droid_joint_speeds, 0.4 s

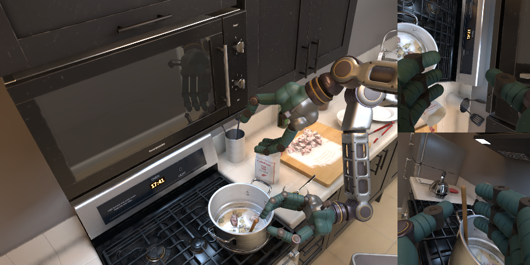R joints -6 77 17 101 -7 -87 34, 872 208 263, 96 27 10, 22 -91 35, 40, tips 0 -35 232, 37 33 234, 0 33 235, -37 33 235. L joints 21 36 56 91 101 -45 28, 924 61 569, 73 -16 -67, 55 -44 71, 83, tips 0 57 232, 37 -55 234, 0 -54 234, -37 -55 235. Torso joints 279. Camera 944 901 1164, 18 -80 -57, -98 -14 -11

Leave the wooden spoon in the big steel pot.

[0.00, -0.10, 0.05, 0.43, 0.04, -0.33, -0.07, 0.74, 0.000, -0.012, 0.000, 0.000, 0.013, 0.000, 0.000, 0.013, 0.000, 0.000, 0.010, 0.000, 0.00, 0.00, 0.00, 0.00, 0.00, 0.00, 0.00, 0.58, 0.000, 0.000, 0.000, 0.000, 0.000, 0.000, 0.000, 0.000, 0.000, 0.000, 0.000, 0.000, 0.000]
